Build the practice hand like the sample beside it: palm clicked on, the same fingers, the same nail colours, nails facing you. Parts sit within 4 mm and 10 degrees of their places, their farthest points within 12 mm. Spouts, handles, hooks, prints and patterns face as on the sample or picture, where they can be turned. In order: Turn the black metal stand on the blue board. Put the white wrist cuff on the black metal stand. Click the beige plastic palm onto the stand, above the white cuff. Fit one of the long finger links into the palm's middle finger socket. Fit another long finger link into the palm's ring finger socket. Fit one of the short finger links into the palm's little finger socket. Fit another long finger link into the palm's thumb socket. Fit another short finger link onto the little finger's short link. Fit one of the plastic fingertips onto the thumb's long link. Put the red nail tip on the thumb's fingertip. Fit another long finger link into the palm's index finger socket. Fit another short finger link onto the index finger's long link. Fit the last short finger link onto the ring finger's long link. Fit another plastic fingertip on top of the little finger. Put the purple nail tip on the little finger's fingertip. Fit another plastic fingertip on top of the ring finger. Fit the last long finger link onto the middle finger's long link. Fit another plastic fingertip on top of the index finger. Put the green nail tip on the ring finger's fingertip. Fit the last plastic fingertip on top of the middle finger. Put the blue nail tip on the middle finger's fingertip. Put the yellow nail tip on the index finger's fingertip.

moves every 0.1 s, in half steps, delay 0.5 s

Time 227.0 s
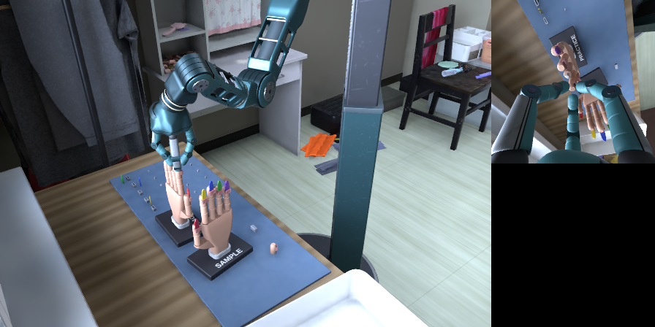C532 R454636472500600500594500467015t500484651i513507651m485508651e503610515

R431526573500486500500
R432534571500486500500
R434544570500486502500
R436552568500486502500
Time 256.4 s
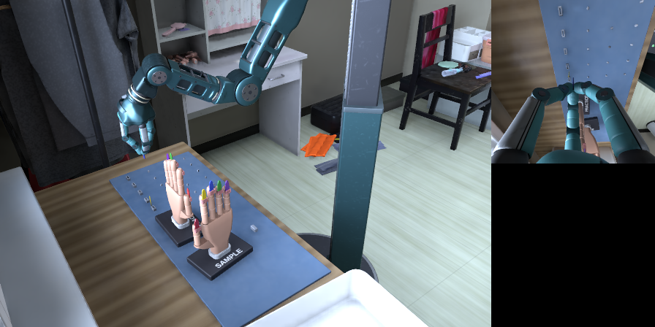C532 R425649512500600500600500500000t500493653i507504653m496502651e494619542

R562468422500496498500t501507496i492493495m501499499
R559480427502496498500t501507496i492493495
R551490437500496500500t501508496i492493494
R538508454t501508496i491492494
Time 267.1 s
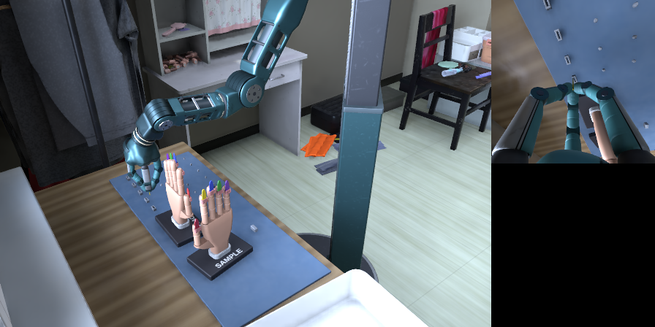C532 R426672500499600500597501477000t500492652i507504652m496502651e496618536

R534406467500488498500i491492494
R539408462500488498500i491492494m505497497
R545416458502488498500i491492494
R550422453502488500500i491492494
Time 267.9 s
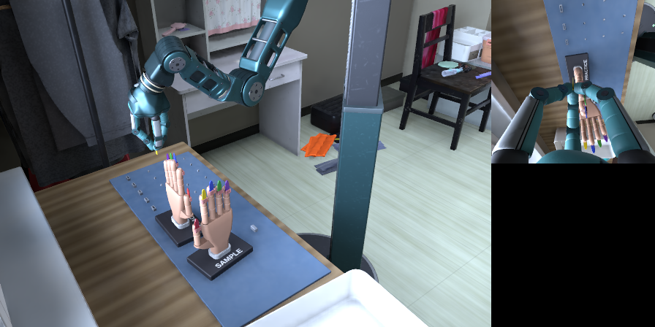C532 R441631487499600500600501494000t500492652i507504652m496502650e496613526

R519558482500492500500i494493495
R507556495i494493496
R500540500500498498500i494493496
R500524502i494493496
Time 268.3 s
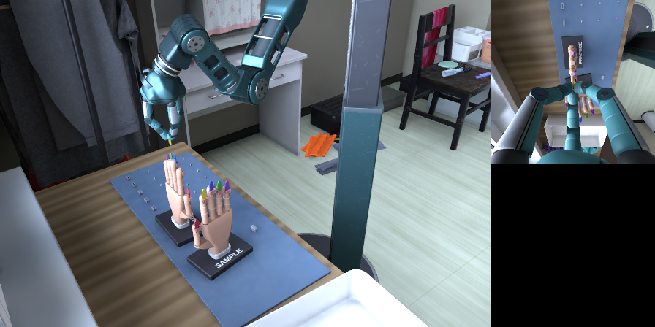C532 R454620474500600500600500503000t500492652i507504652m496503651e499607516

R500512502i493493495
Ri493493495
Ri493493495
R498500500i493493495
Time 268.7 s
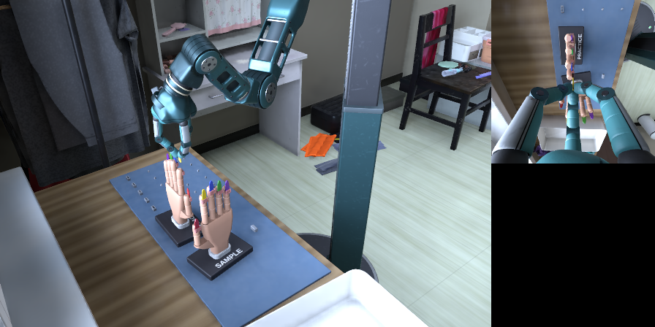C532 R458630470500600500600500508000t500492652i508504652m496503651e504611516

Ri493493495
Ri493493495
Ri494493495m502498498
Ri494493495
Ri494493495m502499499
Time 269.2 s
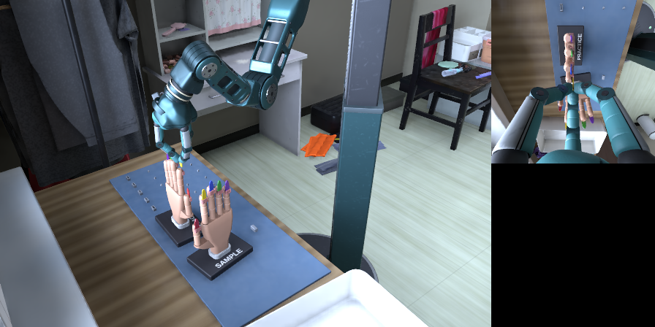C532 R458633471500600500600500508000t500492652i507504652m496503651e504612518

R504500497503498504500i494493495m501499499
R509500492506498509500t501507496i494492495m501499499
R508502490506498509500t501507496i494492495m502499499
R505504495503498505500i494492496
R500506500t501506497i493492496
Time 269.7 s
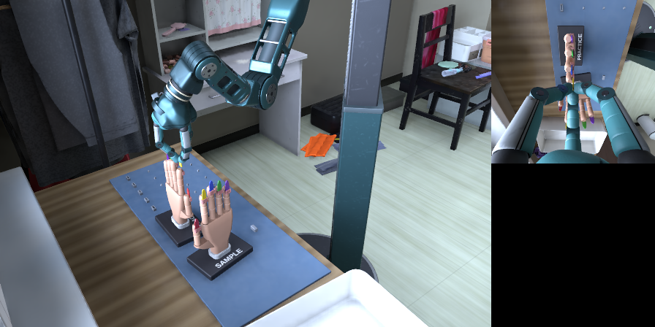C532 R457633471500600500600500508000t500492652i507504652m496503651e504612518

R498508500t501506497i493492496
R496506501t501506497i493492495
R498504500t501507496i494492495
R500504500t501507496i494492495
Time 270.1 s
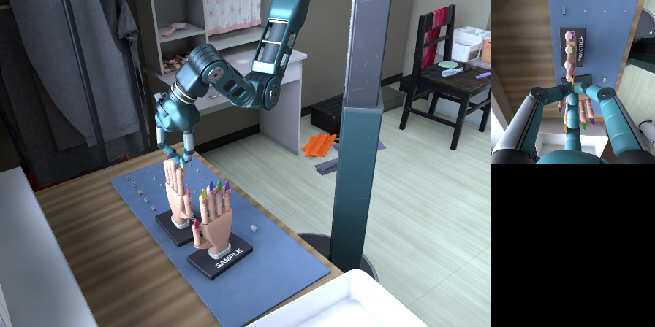C532 R459633469495600503599504510000t500492652i507504652m495503651e506612517

R500508500t501507496i494492495
Ri494492495
Ri494492495
R500502500t501506497i493492495
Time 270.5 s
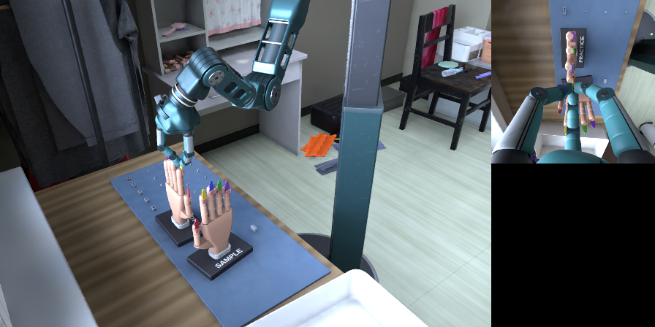C532 R458634469495600504599505510000t500492652i507504652m495503651e507613517

Rt501506497i493492495m501499499
Ri493492495m501499499
Ri494492495m501499499
Ri494492495
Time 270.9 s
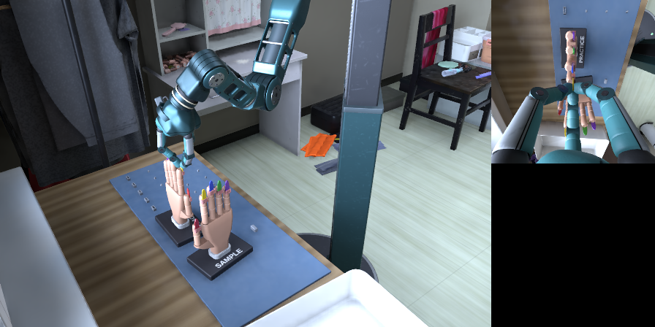C532 R458635469495600504599505510000t500492652i507504652m495503651e507613517

Rt501507497i494492496m501499500
Rt501507497i494492496m501499500
R498504502500500498500t501508496i492491494m504497498
R495508505497500496500t501508495i491491493m505497497
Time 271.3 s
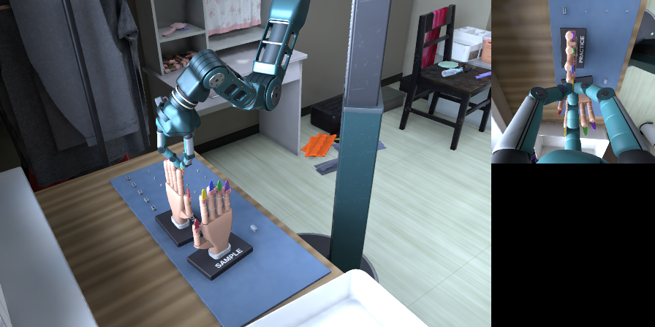C532 R458636469495600504599505510000t500492652i507504652m495503651e507613518

R493512507495500495500t501508495i491491493
R491514508495500493500t501509495i490490493m506496497
R493514505497500495500t501511495i489489492m507495496
Rt501511494i487488491m509494495
Rt501511494i488488491
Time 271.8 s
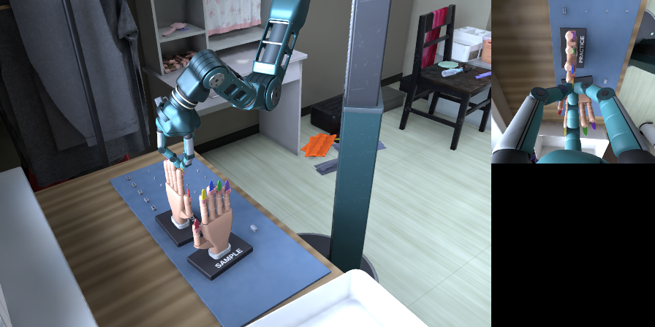C532 R458636469496600503599504510000t500492652i507504652m496503651e507613518

Rt501511494i488488491m508495494
Rt501511494i488488491m508495494
R498506500t501505497i494494496m504497497
R498500500t500499500i499500500m500500501
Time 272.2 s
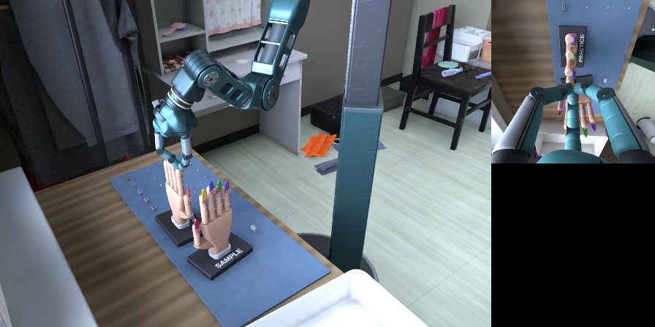C532 R457637470499600500600501510000t500493651i507504652m496502651e505614520

R498500500i501500500m499500501
R500500500t500499500i501501500m499501500
R500500500t500498500i502501500m498501500
Rt500498500i502501500m497502500
R500490500t500497500i503502500
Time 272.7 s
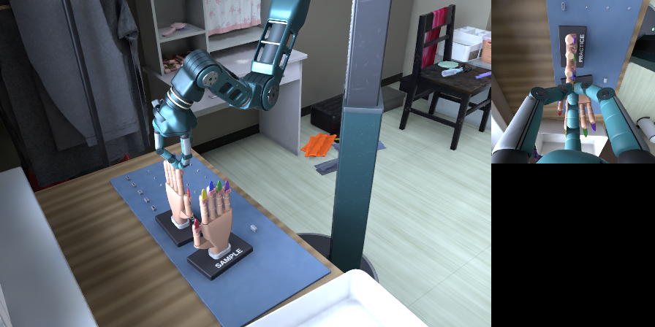C532 R457637470499600500600501510000t500492652i507504652m496502651e505614519

R500472500t500498500i502501500m497502500
R506454501500498500500t500498500m496502500
R515442505500494500500m496502501
R538450515500492500500m497502501
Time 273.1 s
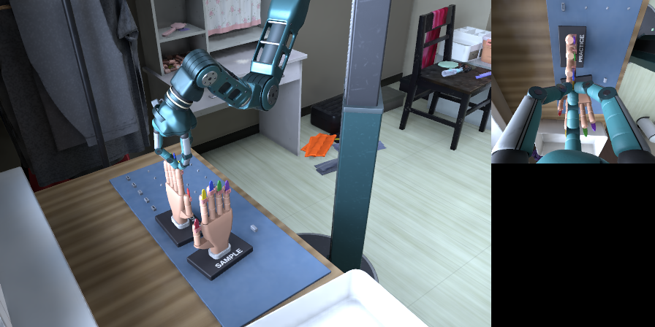C532 R457637470499600500600500510002t500490652i509505652m494503651e505614519

R566476526498492500500i501500500
R580500531496492501500t500499501
R576512532493492504500
R556520524495492503500
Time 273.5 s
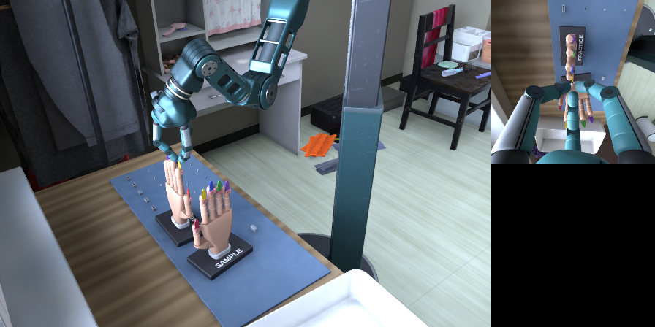C532 R458630471499600500599501511009t500487652i512507652m490505651e504612518

R533526512504494499500
R513524504507498495500
R504518499507500495500
hold
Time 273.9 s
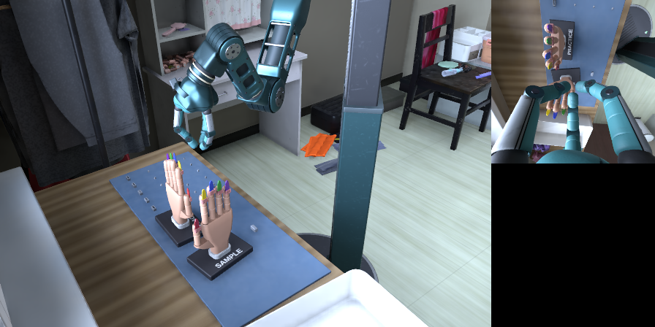C532 R471626476498600497598502517011t500486652i512507652m488507652e510616519

R500502500
hold
hold
hold
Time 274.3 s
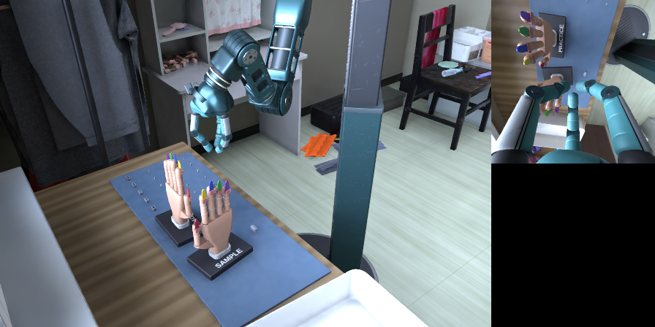C532 R478631478499600498598501520012t500486653i512507652m488507652e516620524

hold
Rt500495499i505503500m495503500
Rt500489499i510506500m490506500
Rt500487500i511507501m488507501
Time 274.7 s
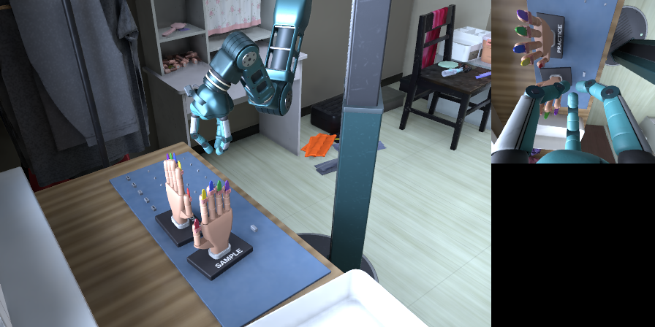C532 R478631478499600500598501520012t500486653i512507652m488507652e516620524

hold
Rm495503500
Ri502501500m498501500
hold
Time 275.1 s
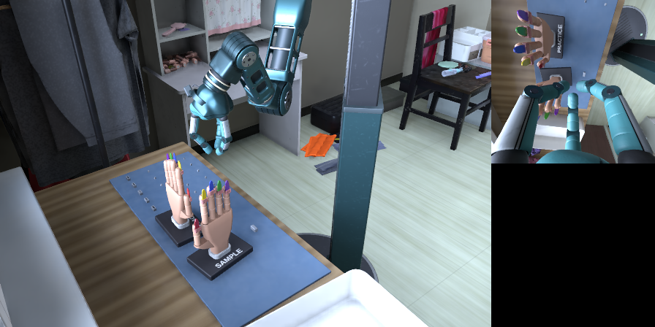C532 R478631478500600500598501520017t500483652i514508652m486508652e516620524

hold
hold
hold
hold
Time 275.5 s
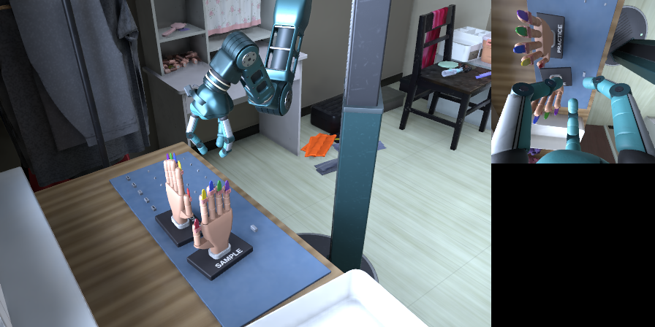C532 R478631478500600500598501520040t500472653i524514653m476514653e516620524

hold
hold
hold
hold
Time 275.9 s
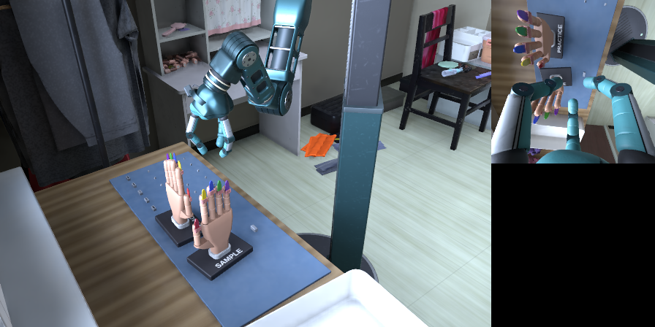C532 R478631478499600500598501520040t500472653i525514653m475514653e516620524

hold
hold
hold
hold
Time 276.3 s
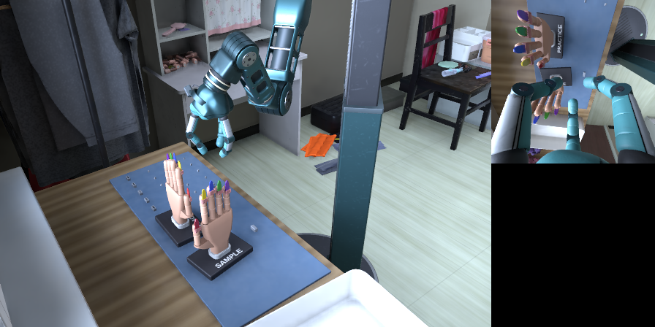C532 R478631478500600500598501520040t500472653i525514653m475514653e516620524

done
